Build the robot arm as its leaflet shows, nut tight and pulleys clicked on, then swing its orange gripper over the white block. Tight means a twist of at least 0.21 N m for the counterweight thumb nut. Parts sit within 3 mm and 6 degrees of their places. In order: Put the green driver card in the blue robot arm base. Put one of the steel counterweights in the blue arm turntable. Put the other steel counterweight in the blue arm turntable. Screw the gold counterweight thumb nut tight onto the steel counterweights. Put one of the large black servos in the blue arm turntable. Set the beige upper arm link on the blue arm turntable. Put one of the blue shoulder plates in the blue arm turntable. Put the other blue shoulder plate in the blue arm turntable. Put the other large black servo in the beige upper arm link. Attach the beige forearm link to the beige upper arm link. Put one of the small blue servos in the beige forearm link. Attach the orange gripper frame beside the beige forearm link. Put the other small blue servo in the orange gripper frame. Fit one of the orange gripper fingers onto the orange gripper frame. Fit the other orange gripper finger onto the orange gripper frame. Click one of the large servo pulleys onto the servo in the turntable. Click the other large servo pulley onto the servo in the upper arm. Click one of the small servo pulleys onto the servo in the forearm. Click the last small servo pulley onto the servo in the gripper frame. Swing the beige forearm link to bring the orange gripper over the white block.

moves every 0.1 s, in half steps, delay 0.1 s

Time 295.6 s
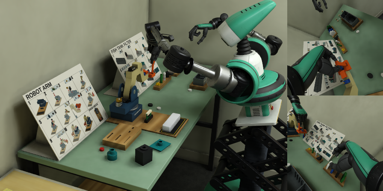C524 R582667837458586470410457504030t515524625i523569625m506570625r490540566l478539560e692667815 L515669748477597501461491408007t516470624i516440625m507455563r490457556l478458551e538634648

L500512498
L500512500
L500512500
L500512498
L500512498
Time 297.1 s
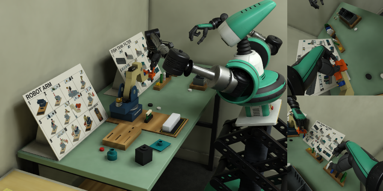C524 R582667837458586470410457504030t515524625i523569625m506570625r490540566l478539560e692667815 L515678747477597501461491408007t516470624i516440625m507455563r490457556l478458551e537636646

L500512498
L500512498
L500512498
L500510500
L500510500
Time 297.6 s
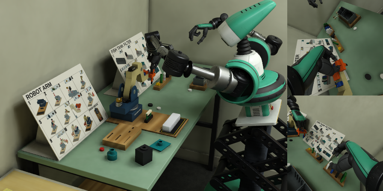C524 R582667837458586470410457504030t515524625i523569625m506570625r490540566l478539560e692667815 L515681747477597501461491408007t516470624i516440625m507455563r490457556l478458551e536638646

L500510500
L500508498
hold
hold
Lt502491498i501508498
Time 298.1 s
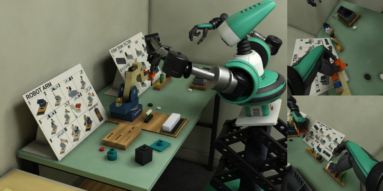C524 R582667837458586470410457504030t515524625i523569625m506570625r490540566l478539560e692667815 L515683747477597501461491408007t516470624i516440625m507455563r490457556l478458551e536638646

L500502500t500497499i500503499
Lt500501500i500499500
Lt500501500i500499500
Lt500502500i500498500
Lt500502500i500497500
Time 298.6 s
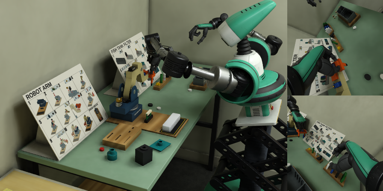C524 R582667837458586470410457504030t515524625i523569625m506570625r490540566l478539560e692667815 L515684747477597501461491408010t515472624i516439626m507455563r490457556l478458551e536639646

Lt500504500i500495500
Li500495500
Lt500501500i499495500
Lt500499500i499495501
L500494500t501500500i500495500m500501502r500501502l500501501
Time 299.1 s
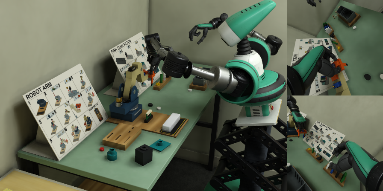C524 R582667837458586470410457504030t515524625i523569625m506570625r490540566l478539560e692667815 L515684747477597501461491408016t515475624i516434625m507455563r490457556l478458551e536639646

L501472496500498500500t500501500i500497500m500501506r500502504l501502504
L504450488500496500500i500499500m500500507r501503505l501503504
L510458455501490496500m500500506r500501506l501501505e514482455
L519486422503482492500m500500506e519494418
L519522406504472488500m500500502r500500504l500500502
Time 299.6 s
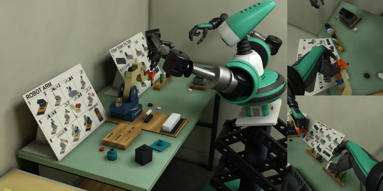C524 R582667837458585470410457504030t515524625i523569625m506570625r490540566l478539560e692667815 L516677744477597500464492407018t515476624i515430626m507456570r490460561l478461555e537636643

L518548412504466486500m499500502r500500502l500500502
L516564427502464484500m499500502r500500502
L514566439502464484500l501500502
L511574445504464484500e524532441
L509584447504464484500e526532443
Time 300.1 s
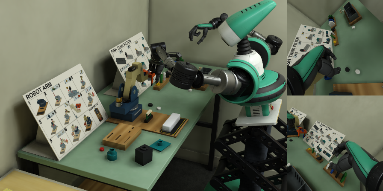C524 R582667837458586470410457504030t515524625i523569625m506570625r490540566l478539560e692666815 L521688724489599499490498400018t515476624i515430626m506457574r490459565l478461558e543642620

L508594457504470486500e520534454
L507596467501476490500
L505586480501486494500
L503564492500492498500
L502534498
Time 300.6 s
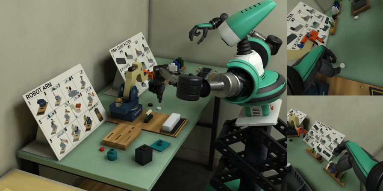C524 R582667837458586470410457504030t515524625i523569625m506570625r490540566l478539560e692667815 L523711714499600501514501401018t515476624i515430626m506457574r490459566l479461559e548650610

L500512500500500500500
hold
hold
hold
L500502500
L500506500
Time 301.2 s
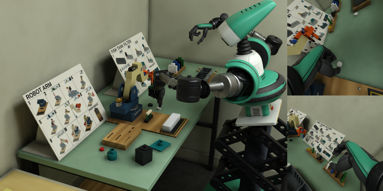C524 R582667837458586470410457504030t515524625i523569625m506570625r490540566l478539560e692667815 L523715714499600501515501401018t515476624i515430626m506457574r490459566l479461559e547652610

L498510502
L498512502
L498512502
L500512500
L500512500
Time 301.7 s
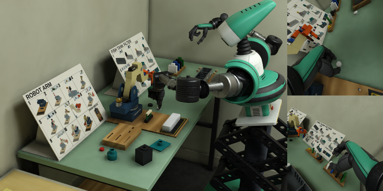C524 R582667837458586470410457504030t515524625i523569625m506570625r490540566l478539560e692667815 L522718714499600501515501401018t515476624i515430626m506457574r490459566l479461559e547652611

L502512500
L500512500
L500510500
L500510498
L500510500
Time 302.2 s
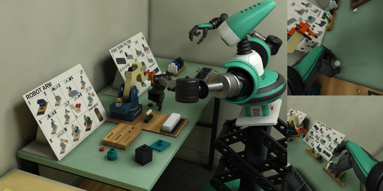C524 R582667837458586470410457504030t515524625i523569625m506570625r490540566l478539560e692667815 L522721714499600501515501401018t515476624i515430626m506457574r490459566l479461559e546653611

L500510498
L500500500
hold
L500500500i500501500
hold
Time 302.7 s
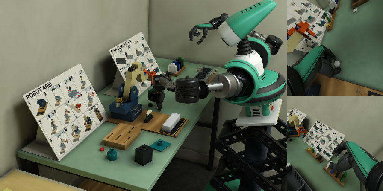C524 R582667837458586470410457504030t515524625i523569625m506570625r490540566l478539560e692667815 L522721714499600501515501401018t515476624i515430626m506457574r490459566l479461559e546654611

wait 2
Lt500497500i500505499
Lt500496500i500506500
Lt500496500
Lt500496500i500504500
Lt500496500i500506500
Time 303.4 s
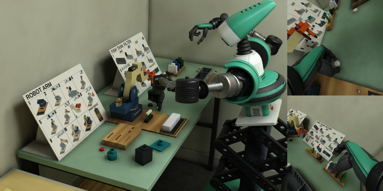C524 R582667837458586470410457504030t515524625i523569625m506570625r490540566l478539560e692667815 L522721714499600501515501401013t515473624i515434626m506457574r490459566l479461559e546653611

Li500506500
Lt499500500i500502499
Lt500495499i501506498m500500499r500500499l500500499
Lt500493498i501507497m500500497r500500497l500500497
Lt501491498i501507498
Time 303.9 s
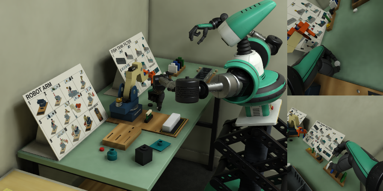C524 R582667837458586470410457504030t515524625i523569625m506570625r490540566l478539560e692667815 L522721714499600501515501401010t515472625i515437625m506456574r490459566l479461559e546654611

Lm500500497r500500497
Lt501493498m500500497r500500497l501499498
Lm500500497l501499498
Lm500500497r500500497l500499498
L500480500500498500500
L500452500t501492498m500500497r500499498l500499498
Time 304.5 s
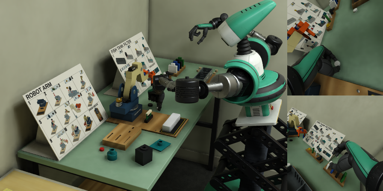C524 R582667837458586470410457504030t515524625i523569625m506570625r490540566l478539560e692667815 L522721714499600501515501401009t515471624i516438625m506456568r490460560l479460554e546653611

L496418497500494500500
L495398495500490500500
L489386492500486500500m500500498r500499499e515470492
L483382490500482500500e515464494
L474384486500476498500e515466492
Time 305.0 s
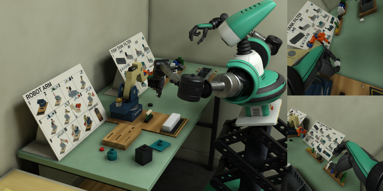C524 R582667837458586470410457504030t515524625i523569625m506570625r490540566l478539560e692667815 L521699713499600501523501403009t515471624i516437625m506456565r490458558l479459552e549649609

L468386482500470498500e512468498
L461392477500466498500e510470503
L455396474500464500500e510470501
L449408471500460500500
L446414468500460500500
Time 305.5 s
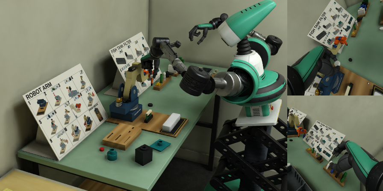C524 R582667837458586470410457504030t515524625i523569625m506570625r490540566l478539560e692667815 L512671707500600502549502413009t515471624i516437625m506456564r490458558l479459552e552642608

L438428465498460500500
L432436463498460500500
L421456455500460500500
L412474450500460500500e501486508
L410512447500462500500
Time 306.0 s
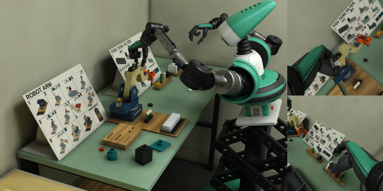C524 R582667837458586470410457504030t515524625i523569625m506570625r490540566l478539560e692666815 L495656697500600503576502435009t515471624i516437625m506456564r490458558l479459552e553636610

L418546453500464502500
L433582461500470502500
L451600471500476502500
L470612482500480502500e497526490
L483610492500484502500
